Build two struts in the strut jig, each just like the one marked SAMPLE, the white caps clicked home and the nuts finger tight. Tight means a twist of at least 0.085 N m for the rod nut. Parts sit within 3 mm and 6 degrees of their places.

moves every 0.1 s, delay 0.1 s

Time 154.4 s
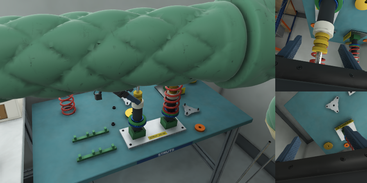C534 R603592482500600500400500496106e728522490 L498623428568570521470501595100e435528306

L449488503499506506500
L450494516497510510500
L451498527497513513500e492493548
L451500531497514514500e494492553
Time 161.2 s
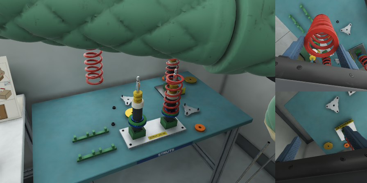C534 R603592482500600500400500496106e729522490 L457574452500600499542500591077e434509327

L541459480501501500500
L543462479501502500500
L544465479
L546471478500501500500
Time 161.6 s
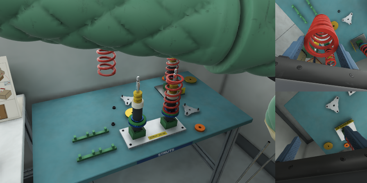C534 R603592482500600500400500496106e729522490 L473558444501600500544500590077e435507323

L549475478500502500500e501489506
L548482478e501489507
L544488479500501500500e501492508
L535500483e500497508
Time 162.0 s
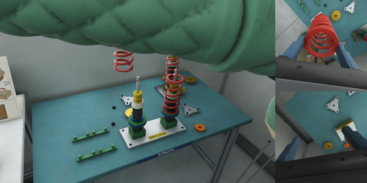C534 R603592482500600500400500496106e728522490 L492549435501600500546500589077e435504322

L524510489e499499507
L514524494e499503508
L506535496e499507508
L503545498e498511508
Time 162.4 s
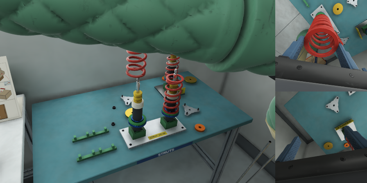C534 R603592482500600500400500496106e728522490 L503555430501600501546499589077e435505322

L502548499e499510511
L502547499e498509510
L502540498e499506511
L502528498
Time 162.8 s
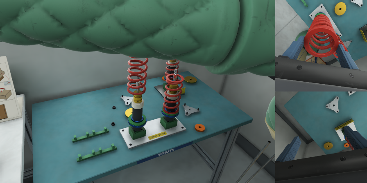C534 R603592482500600500400500496106e728522490 L503576430501600501546499589077e434510323

L501515498
L501504499
hold
hold
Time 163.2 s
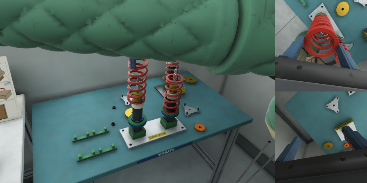C534 R603592482500600500400500496106e728522490 L503585429501600500546500589077e434512324

hold
L502497499
L504498499
L504499498
L504500498
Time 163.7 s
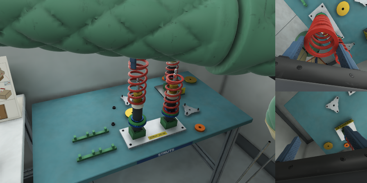C534 R603592482500600500400500496106e728522490 L503586429501600500546500589077e434512325

L503500498
L502501499
L501501499
L501501499
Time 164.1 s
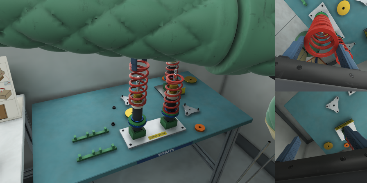C534 R603592482500600500400500496106e728522490 L504588429501600500546500589077e434512325

L502501499
L502501499
L502500499
hold
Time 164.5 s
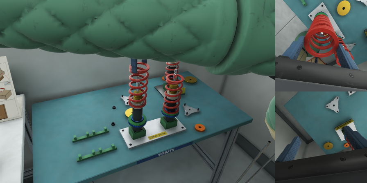C534 R603592482500600500400500496106e728522490 L504590429501600500546500589077e434513326

hold
hold
L501505499
L501515499
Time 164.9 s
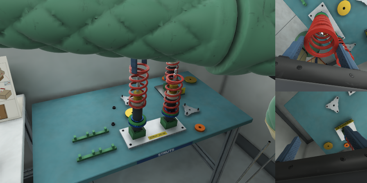C534 R603592482500600500400500496106e728522490 L504591429501600500546500589077e434513326

L501526499
L502531499e500503516
L501531499e500502517
L501526499
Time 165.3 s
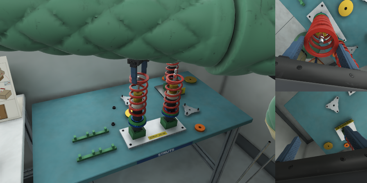C534 R603592482500600500400500496106e728522490 L504603429501600500546499589077e434515328

L501516498
L502507498
L501502499
L502501499
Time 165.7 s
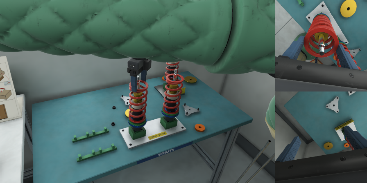C534 R603592482500600500400500496106e728522490 L504611429501600500546500589077e434517331

L501501499
L501501500
hold
L502500499
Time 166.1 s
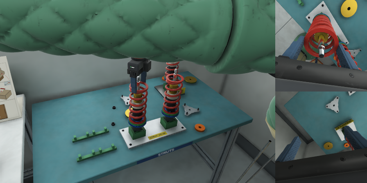C534 R603592482500600500400500496106e728522490 L504612429501600499546500589077e434517331

hold
hold
L501496499
hold
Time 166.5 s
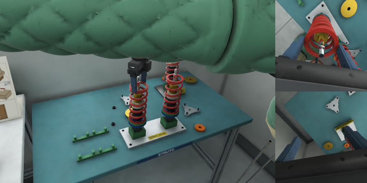C534 R603592482500600500400500496106e728522490 L504612429501600500546500589077e434517332

hold
hold
L502496499
hold
hold
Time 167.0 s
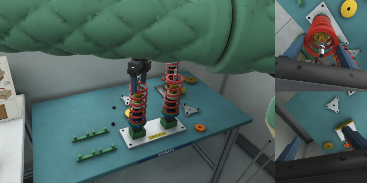C534 R603592482500600500400500496106e728522490 L504612429501600500546500589077e434517331

hold
L501496499500500500529
L501498499
hold
hold
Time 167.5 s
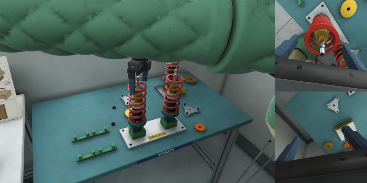C534 R603592482500600500400500496106e728522490 L504612429501600500546500589106e434517331

hold
hold
hold
hold
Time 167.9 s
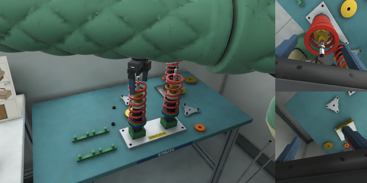C534 R603592482500600500400500496106e728522490 L504612429501600500546500589106e434517331

L502489499500500500504
L502477499
L502461499
L500456500500501500500
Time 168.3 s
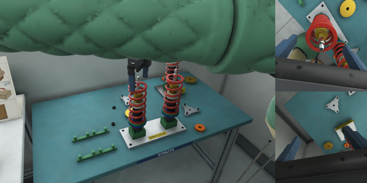C534 R603592482500600500400500496106e728522490 L504604429501600500546500589110e434516329

L491474507498502497500
L482504515496504494500e500498512
L478528521496504492500e501501523
L479539523496504492500e501502530
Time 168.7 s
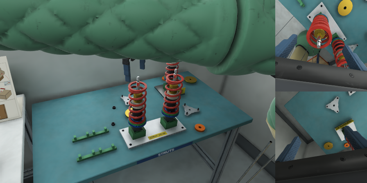C534 R603592482500600500400500496106e728522490 L498603434508600496550500586110e434515330

L482543523495505492500
L486543523495505492500
L490544525495505492500
L493543525495505493500
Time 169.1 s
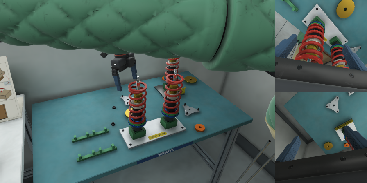C534 R603592483500600500400500496106e728522490 L491619443518598488555500583110e434517340

L497544527495505493500e509516554
L500544528495505492500e512518556
L503543529495505493500e515522557
L506542529495504493500e518529556
